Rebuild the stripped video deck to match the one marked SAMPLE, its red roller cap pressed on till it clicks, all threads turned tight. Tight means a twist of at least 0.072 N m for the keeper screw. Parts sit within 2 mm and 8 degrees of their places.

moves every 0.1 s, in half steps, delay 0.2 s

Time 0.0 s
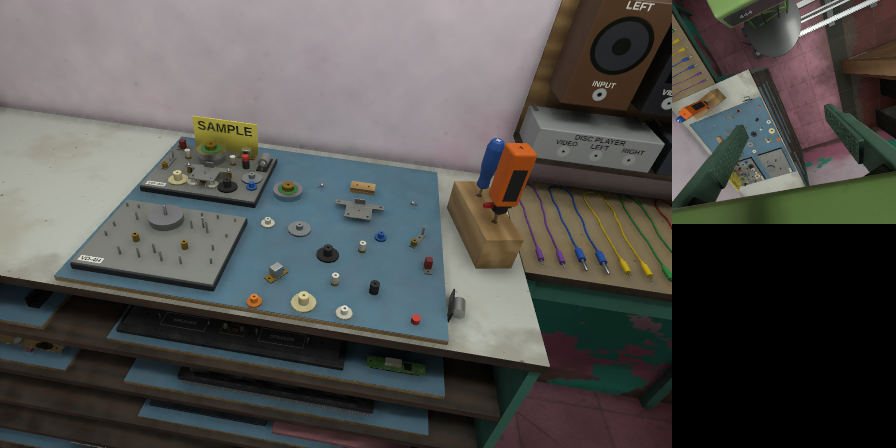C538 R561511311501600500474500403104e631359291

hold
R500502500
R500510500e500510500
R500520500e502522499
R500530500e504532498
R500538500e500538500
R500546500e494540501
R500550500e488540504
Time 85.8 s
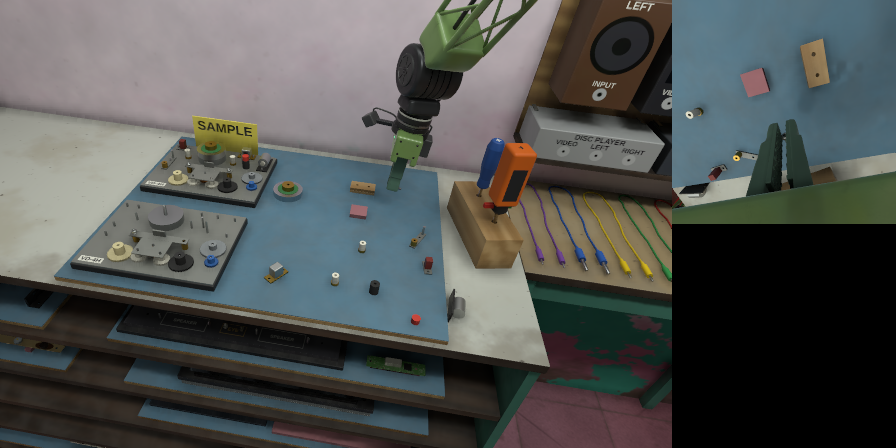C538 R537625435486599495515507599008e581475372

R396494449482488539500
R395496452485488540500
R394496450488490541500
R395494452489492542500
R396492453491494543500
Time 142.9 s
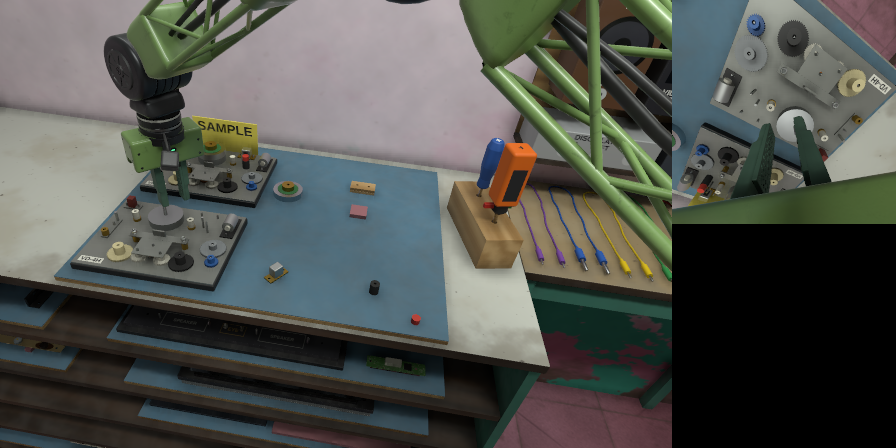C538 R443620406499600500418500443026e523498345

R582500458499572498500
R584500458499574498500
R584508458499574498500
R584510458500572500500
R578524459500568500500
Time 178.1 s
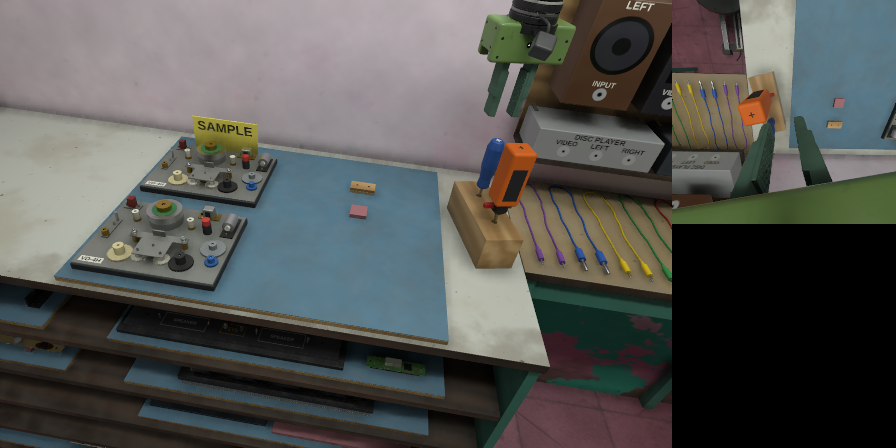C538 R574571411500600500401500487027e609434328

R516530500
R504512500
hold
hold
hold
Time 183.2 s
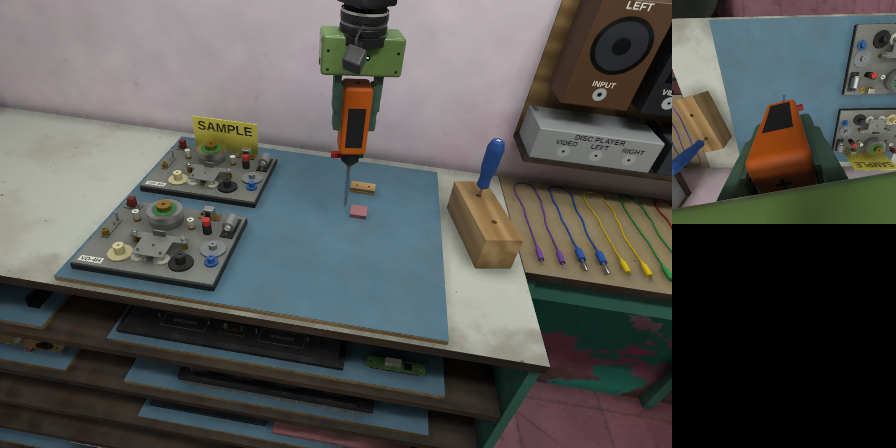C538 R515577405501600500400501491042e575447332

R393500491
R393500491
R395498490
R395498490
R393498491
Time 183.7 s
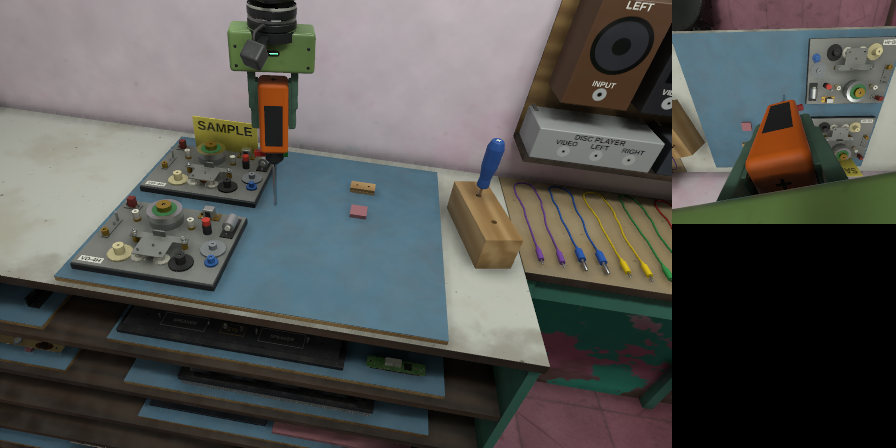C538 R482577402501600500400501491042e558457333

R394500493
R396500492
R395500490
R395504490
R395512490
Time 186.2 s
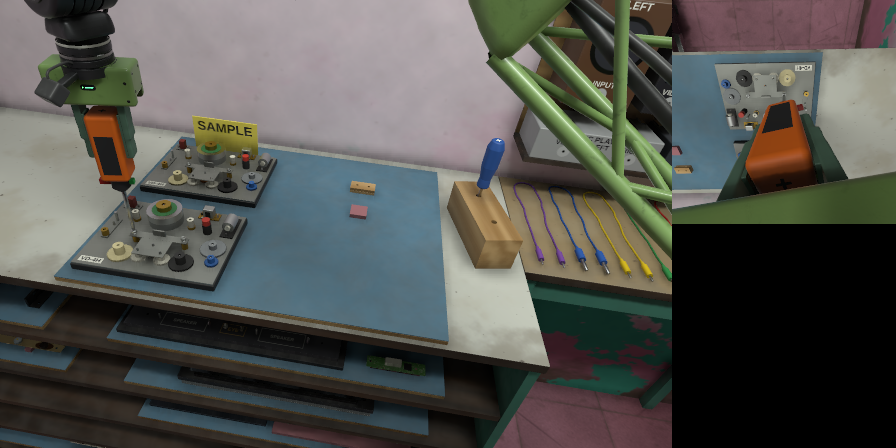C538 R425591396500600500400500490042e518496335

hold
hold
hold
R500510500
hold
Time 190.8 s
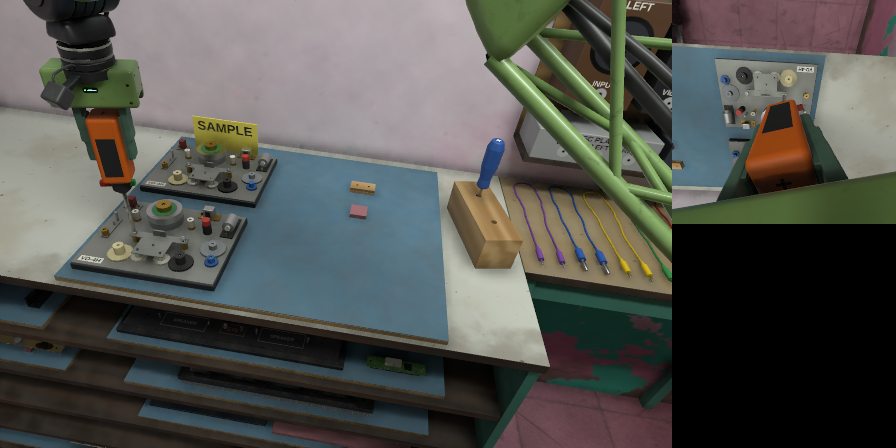C538 R425592396500600500402500482042e518496335

hold
hold
hold
hold
R506480499
R515464499
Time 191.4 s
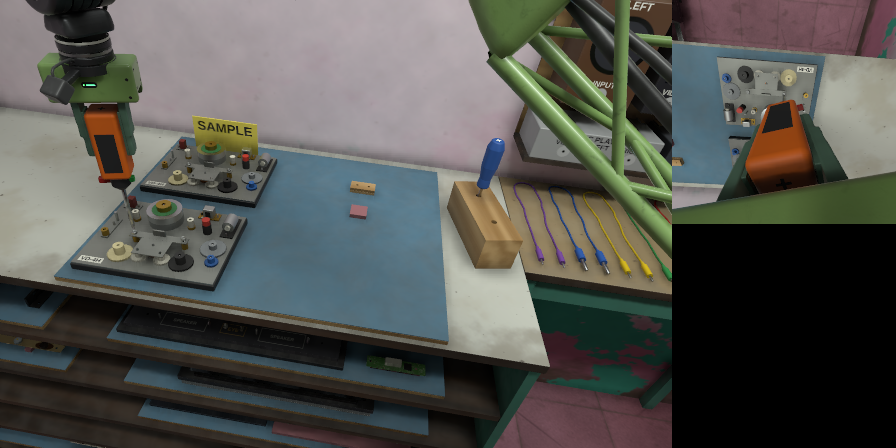C538 R425590396500600500402500481042e518495335

R545462494
R571478489
R586490486
R579506487
R555522493
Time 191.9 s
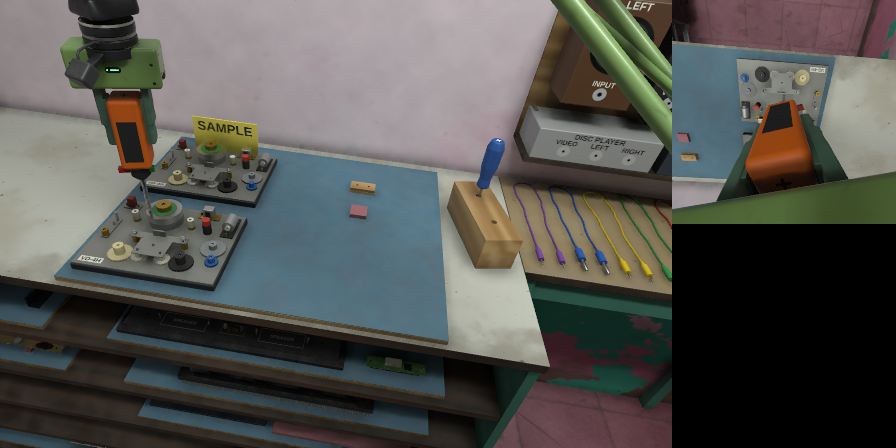C538 R437584395499600500402499481042e526485333

R528526497
R508518498
hold
hold
hold
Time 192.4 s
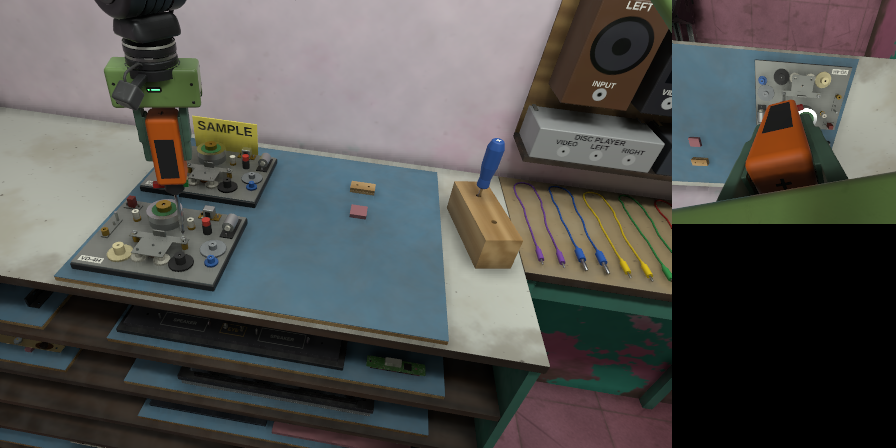C538 R447589393500600500402500481042e533477332

R500504500
R497508499
R497510499
R500508500
R502506499
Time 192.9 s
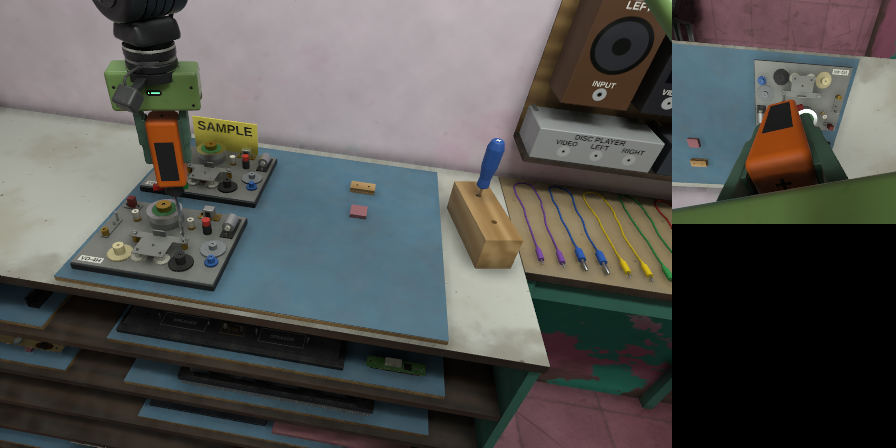C538 R447590393500600500402500481042e532477332

R500508500
hold
hold
hold
R500510500
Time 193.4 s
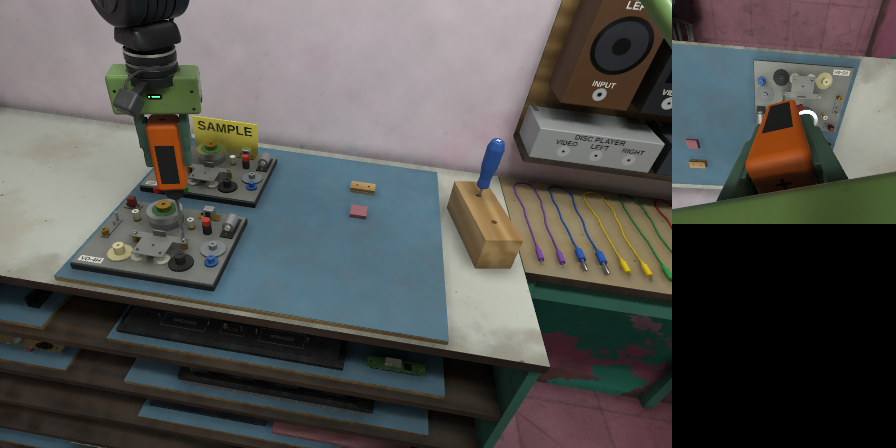C538 R447591393500600500402500481042e532478333

hold
hold
hold
hold
hold
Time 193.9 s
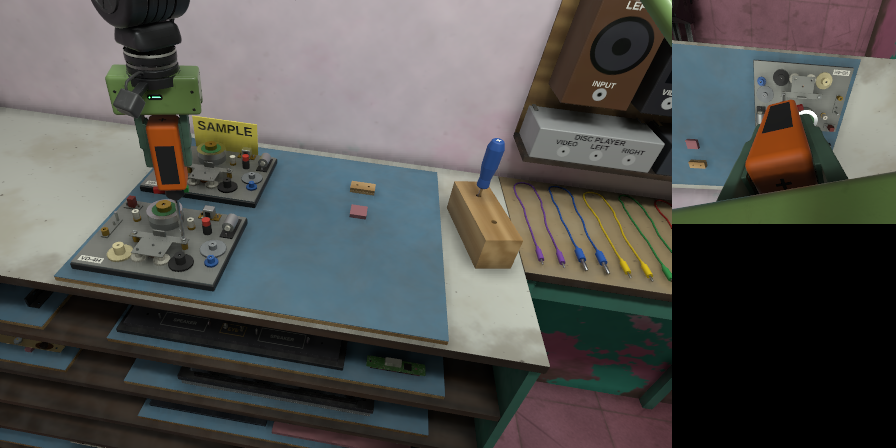C538 R447591393500600500402500481042e532478333

hold
hold
hold
hold
hold
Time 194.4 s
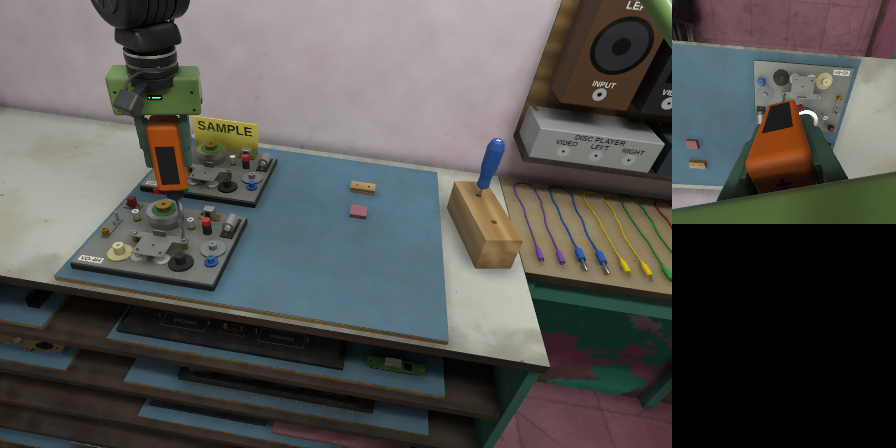C538 R447592393500600500402500481042e532478333

hold
R500510500
hold
hold
hold
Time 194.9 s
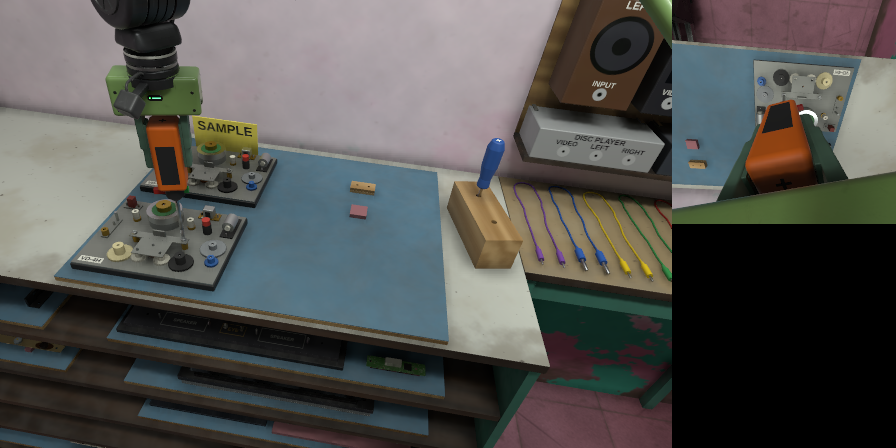C538 R447592393500600500402500481042e532478333

hold
hold
hold
hold
hold
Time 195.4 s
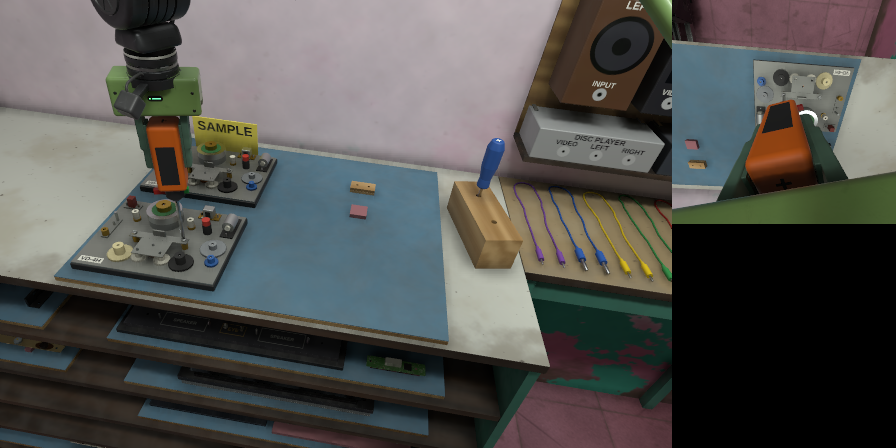C538 R447592393500600500402500481042e532478333

hold
R498510501
hold
hold
hold
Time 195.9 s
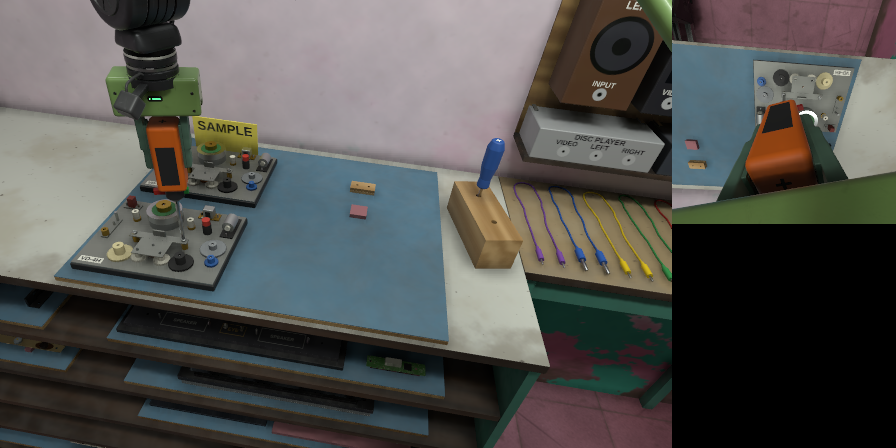C538 R447592393500600500402500481042e532478333

hold
hold
R501510502
hold
hold
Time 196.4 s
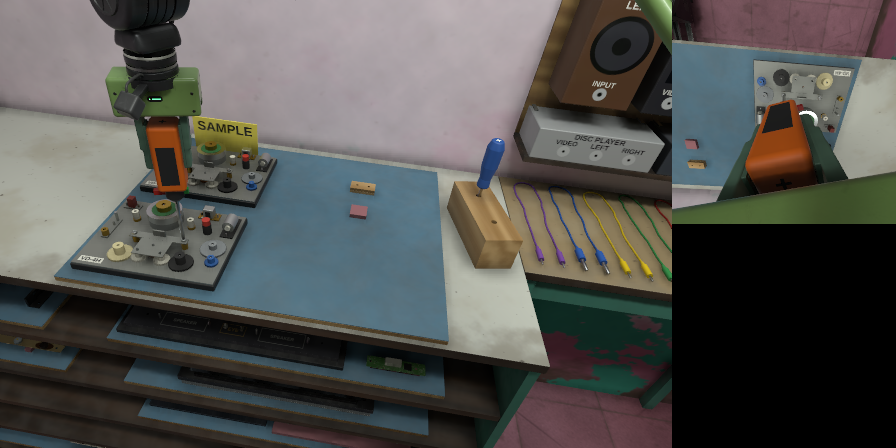C538 R447592393500600500402500481042e531478333

hold
hold
hold
hold
hold
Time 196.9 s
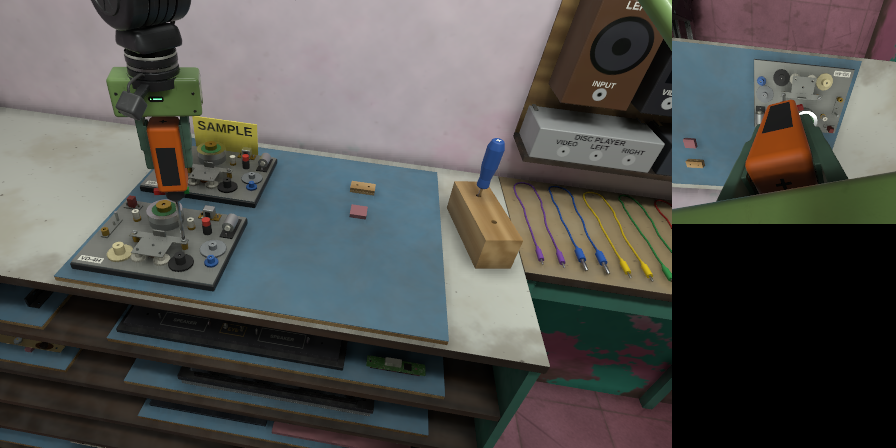C538 R447592393500600500402499479042e532478333

R498506501
R500504500
R500502500
R500498500502502499500
R500498500502496499500
R501498502500490500500
R501496502500490500500
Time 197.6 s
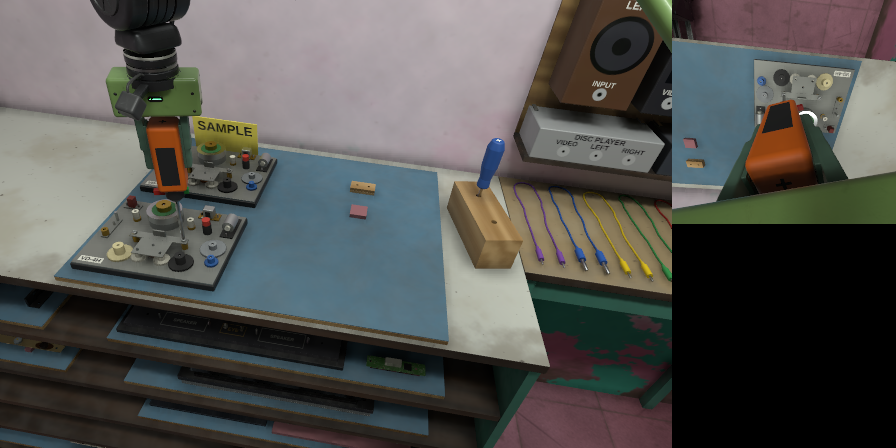C538 R447592393500600500402500479042e532478333

R500494500502492499500
R500488500
R500486500
hold
hold
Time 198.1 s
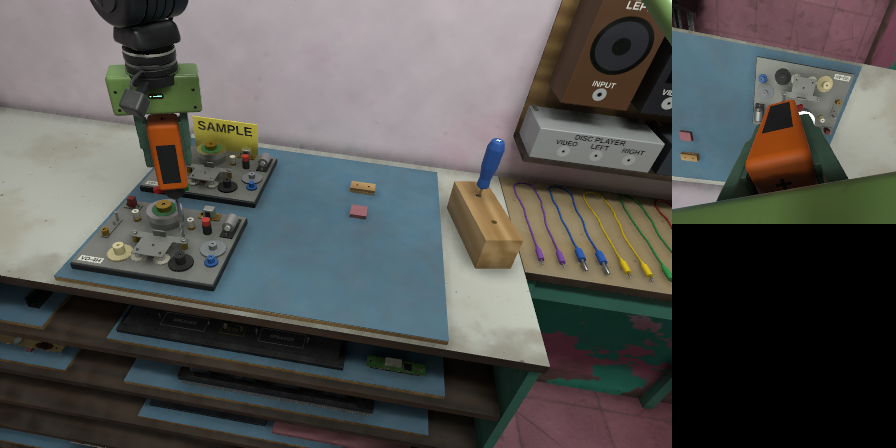C538 R447591393500600500404500472042e532478332

R500498500
hold
R500494500
R503478501
R510458502
R537444505498502501500
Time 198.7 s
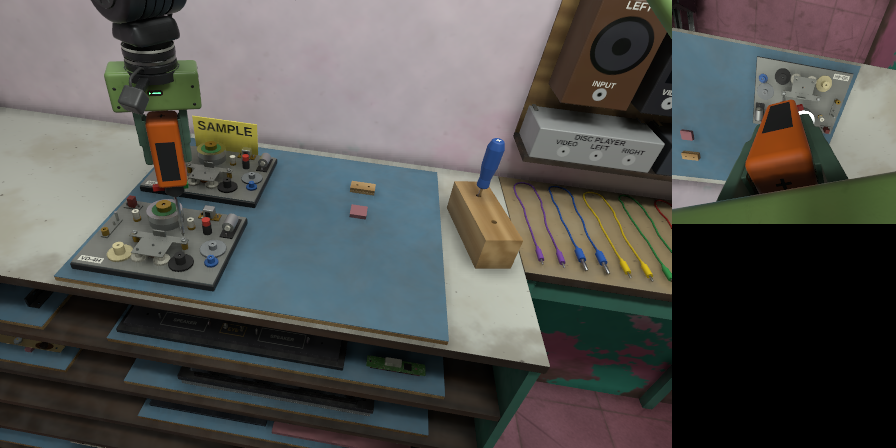C538 R447590393500600500404500472042e532477332

R566442508
R590454511500504500500
R599472511
R602486513499504498500
R605492514500504500500
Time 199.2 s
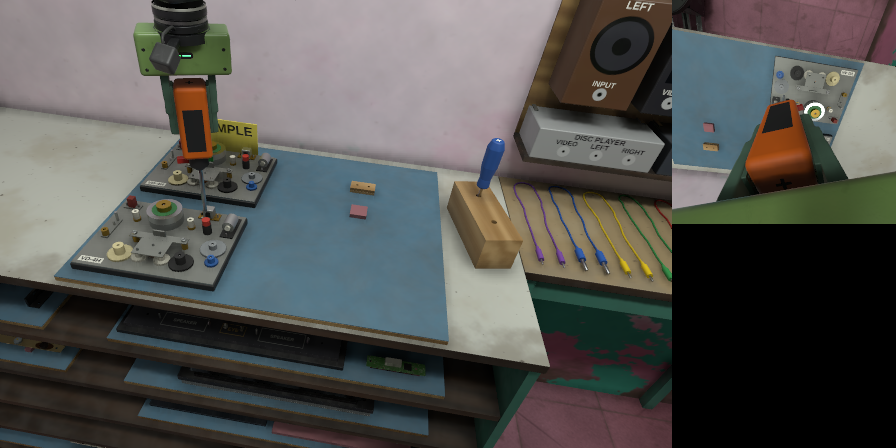C538 R460577395499600500403499474042e544466330

R606496512500504500500
R606496512499504498500
R605496514499504498500
R604498513500504500500
R604498513500504500500
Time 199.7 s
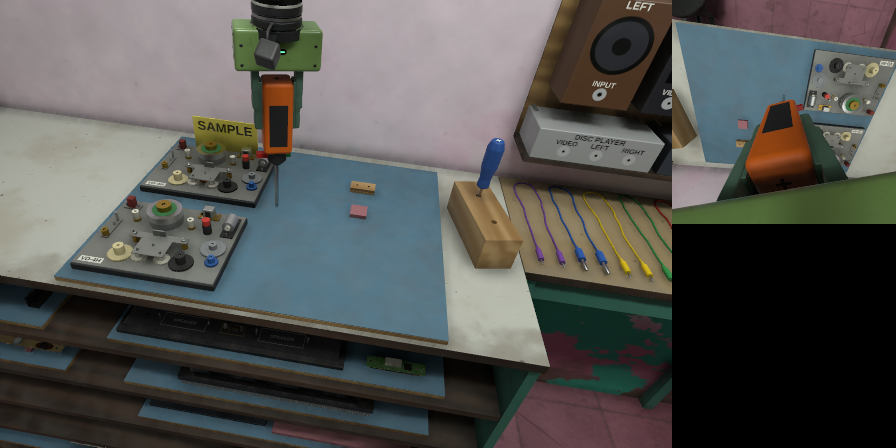C538 R489575399499600500403499478042e562453330

R604498513499504498500
R604498513499504498500
R604496513502504499500
R604496513502504499500
R604498513499504498500
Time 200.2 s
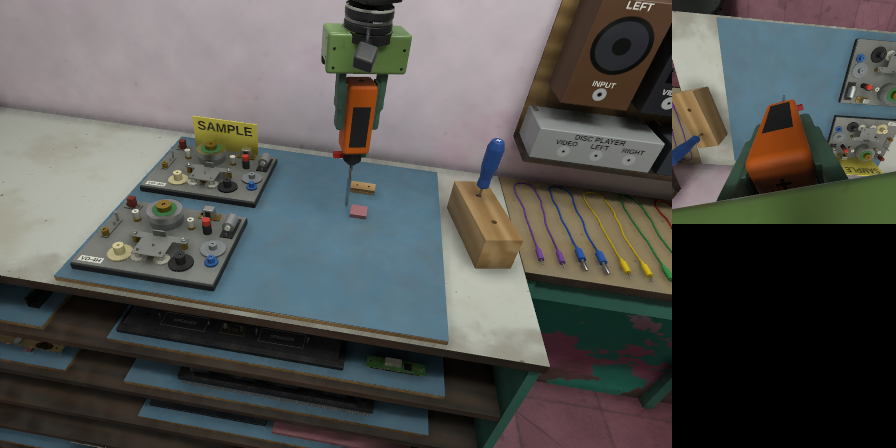C538 R518576403499600500402499482042e579445330

R605498514499504498500
R604496513500504500500
R604498513500504500500
R604498513499504498500
R604498513499504498500
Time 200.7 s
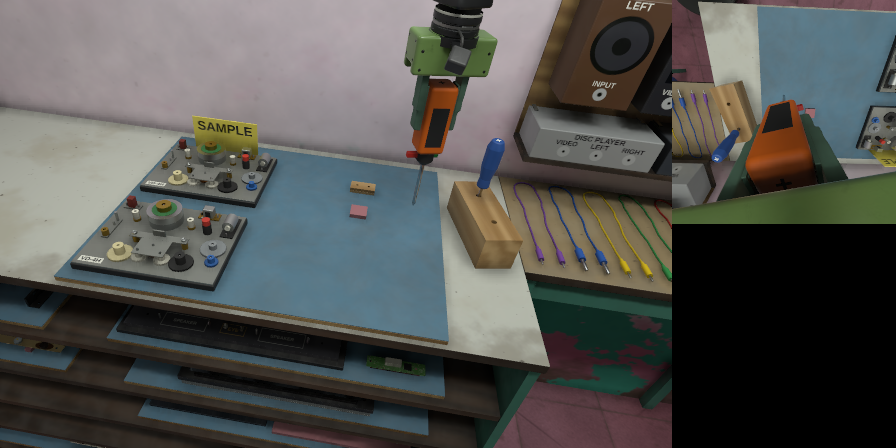C538 R548575407499600500401499485042e595439330

R604500513502504499500
R601506514502504499500
R591516513
R561526508499502498500
R530530502
